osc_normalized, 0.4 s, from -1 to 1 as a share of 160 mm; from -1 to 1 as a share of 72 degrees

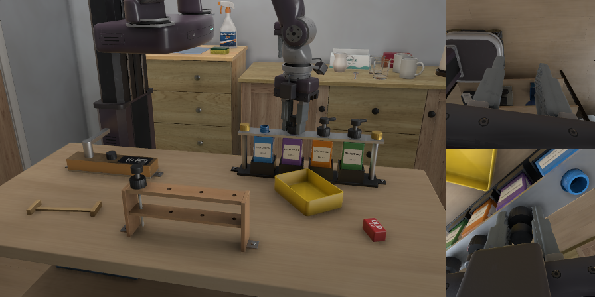R 467 -283 131, 0 0 -100, -91 43 0, 29. L 364 367 202, 0 0 -100, 99 -17 0, 39. Base. Camera 555 -1223 453, -25 89 -38, 96 27 -2

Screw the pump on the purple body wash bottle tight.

[0.000, 0.000, -0.002, -0.001, 0.000, -0.459, 0.49, 0.000, 0.000, 0.000, 0.000, 0.000, 0.000, 0.18, 0.000, 0.000, 0.000]
